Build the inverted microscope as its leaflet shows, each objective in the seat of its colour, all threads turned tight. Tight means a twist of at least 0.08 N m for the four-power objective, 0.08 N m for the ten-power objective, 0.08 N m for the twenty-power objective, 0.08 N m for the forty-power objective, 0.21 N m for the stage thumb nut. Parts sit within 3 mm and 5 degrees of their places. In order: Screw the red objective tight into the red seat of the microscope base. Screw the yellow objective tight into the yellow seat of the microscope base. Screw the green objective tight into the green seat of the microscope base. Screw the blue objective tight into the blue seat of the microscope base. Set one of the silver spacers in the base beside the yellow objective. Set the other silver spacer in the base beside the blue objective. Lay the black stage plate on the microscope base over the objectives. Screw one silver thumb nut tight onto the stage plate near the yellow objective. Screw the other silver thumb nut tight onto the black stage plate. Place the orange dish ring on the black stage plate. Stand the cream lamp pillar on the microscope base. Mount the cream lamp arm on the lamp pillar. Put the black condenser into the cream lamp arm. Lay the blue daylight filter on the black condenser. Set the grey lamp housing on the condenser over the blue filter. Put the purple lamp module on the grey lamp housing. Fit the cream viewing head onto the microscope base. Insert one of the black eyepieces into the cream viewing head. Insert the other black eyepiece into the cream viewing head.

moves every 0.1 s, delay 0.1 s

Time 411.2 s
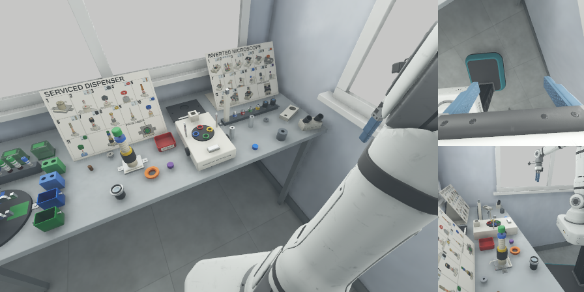C546 R610593346501600500599499510110e546517281

hold
B504500500
B512500500
B524500500
B534500500
B541500500
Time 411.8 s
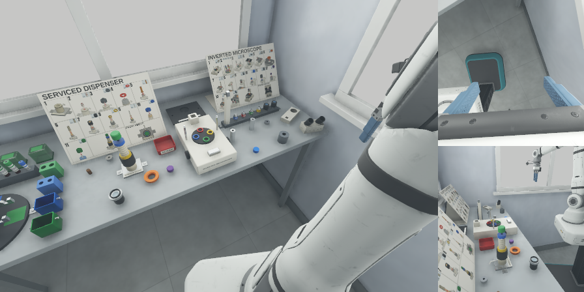C546 R610593346501600501599499510110e546517279

B544500500
B543500500
B538500499
B529500499
B517500499
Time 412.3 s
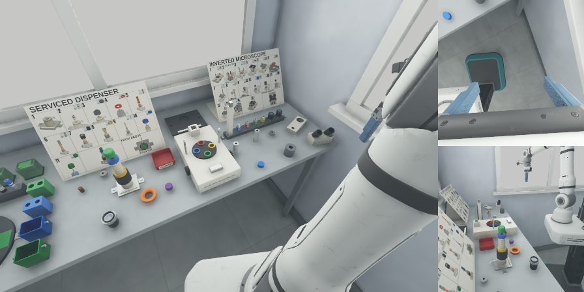C547 R610593346501600500599499510110e546517279

hold
hold
hold
hold
hold
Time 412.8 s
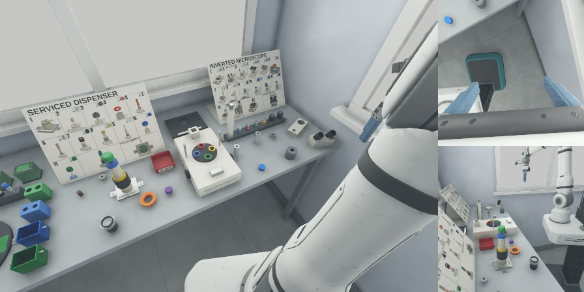C546 R610593346501600500599499510110e546517281

hold
hold
hold
R490506512500492500460 B500500500
R478512526500483500460
R467518540500474500460
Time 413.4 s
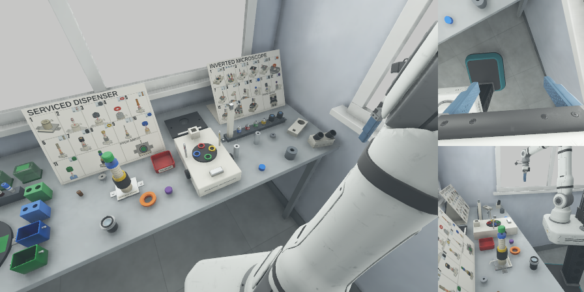C546 R609593348501600501599499514109e546517281

R462521547500469500460
R459523549500467500460
R459523551500467500460
R458523551500467501460
R458523551500466501500
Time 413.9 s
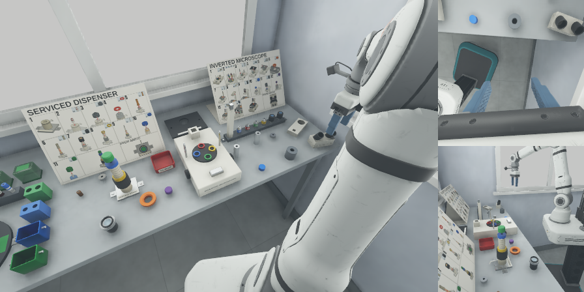C546 R590604371501600500578499562064e546519292

R458523551501466501500
R458523551501467500500
R459523551501467500500
R459523551501466501500
R459524551500466501500
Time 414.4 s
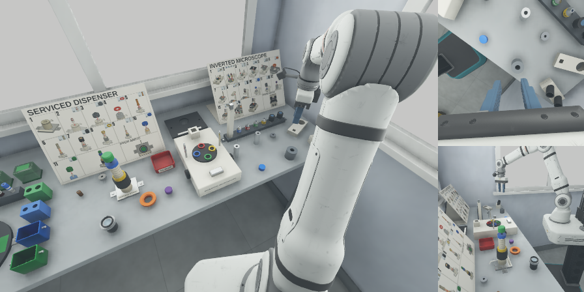C546 R569616397501600500530500595033e545526312

R459525550500467501500
R458526550501467501500
R459526550501468501500
R460528549501468500500
R463532546501470500500
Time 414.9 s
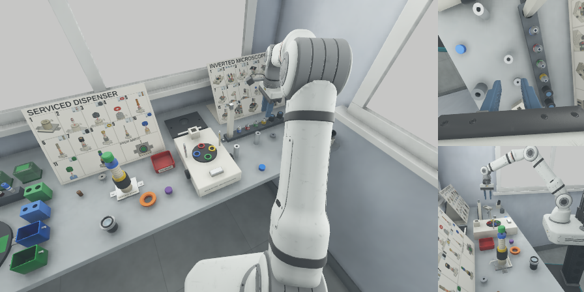C546 R547629423500600500472500596033e539541335

R473534534501478501500
R484533520501487501500
R494521509501494500500
hold
hold
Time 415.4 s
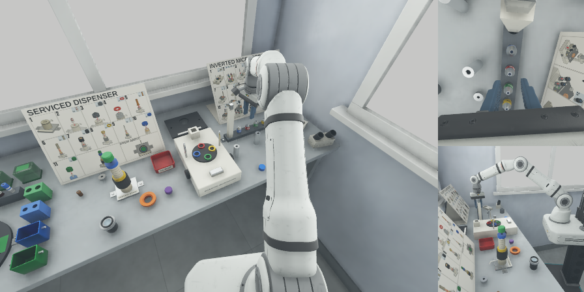C547 R535644437500600500441500581033e534557349

hold
hold
hold
R501511497
R501523496
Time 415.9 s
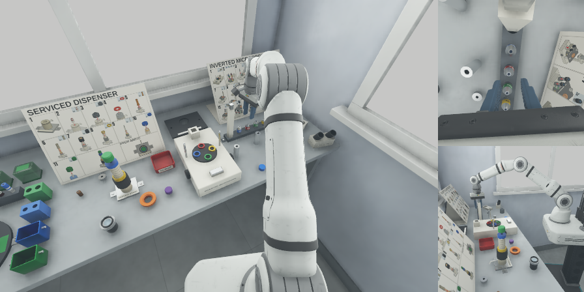C546 R535645438500600501441500581033e534557349

R501531497499500501500
R500532499
R500532499500500500500
R500528499
R500517500
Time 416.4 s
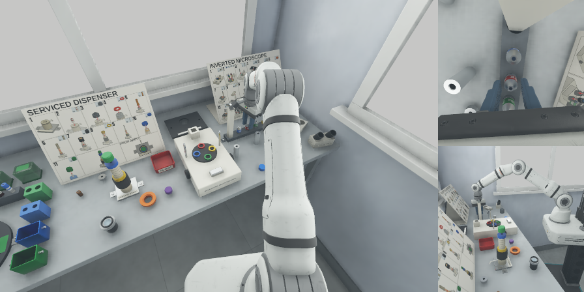C546 R535660436500600500441500581033e534561352

hold
R500500500
hold
R500500500500500500467
hold
hold
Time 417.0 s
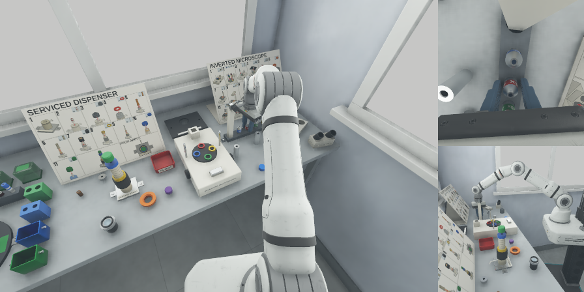C546 R535663437500600500441500581033e534563353

R500499499
hold
hold
R500497500
R500485500
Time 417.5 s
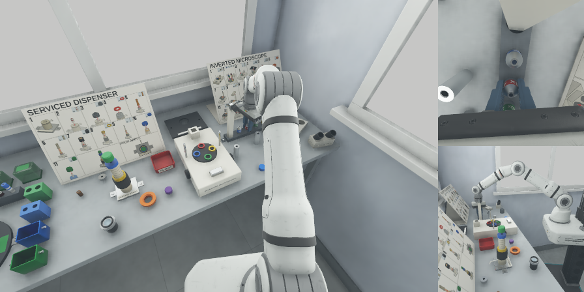C546 R535663436500600500441500581022e534563353

R500470497500499500500
R498455485501494501500
R496447471501488503500
R491447458501482503500
R484453452501477503500
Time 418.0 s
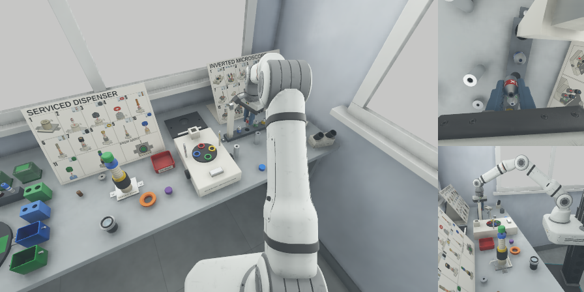C547 R534647431498600501435498576022e534551345

R470461455502474502500
R458466461502473501500
R445474472502473499500
R437482481501473499500
R434492484501474498500
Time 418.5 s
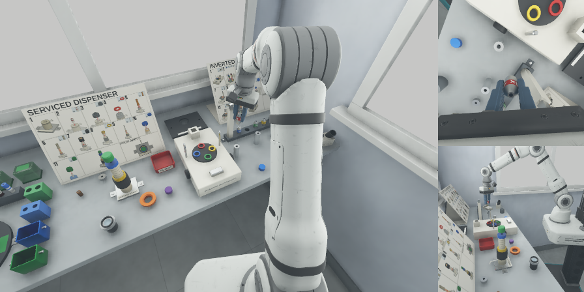C546 R517627411495600504409494540022e528532324

R435502482500475498500
R441516475499476498500
R450528471498478498500
R467536476498485498500
R482534485498492499500
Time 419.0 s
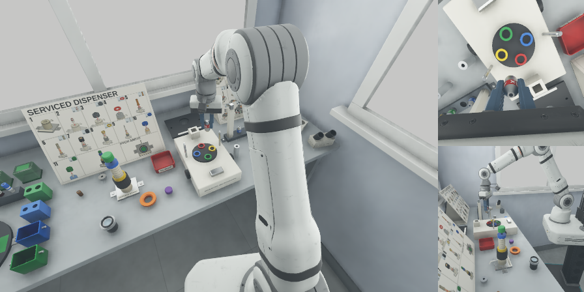C546 R486632400499600501400499497022e515532320

R494522494499497500500
hold
R500500500
R500499500500500500500
R500501501
